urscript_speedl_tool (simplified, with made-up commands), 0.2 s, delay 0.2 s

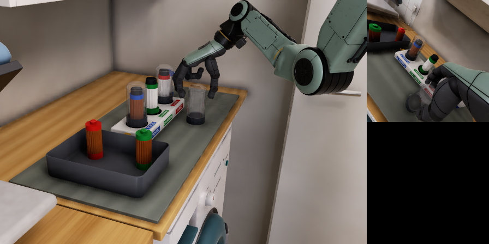R 56 369 1059, 0 100 0, -100 0 8, 68, tips 19 13 149, 31 100 150, 8 99 150, -13 49 80. Camera 474, 2 41 91, 100 -4 0

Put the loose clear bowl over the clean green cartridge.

speedl(in_tool([0.000, 0.000, 0.000, 0.00, 0.00, 0.00]), a=5)
rq_move(130)
set_thumb([0.000, 0.010, 0.000])
set_index([0.000, -0.010, 0.000])
set_middle([0.000, -0.010, 0.000])
set_ring([0.000, 0.000, 0.000])
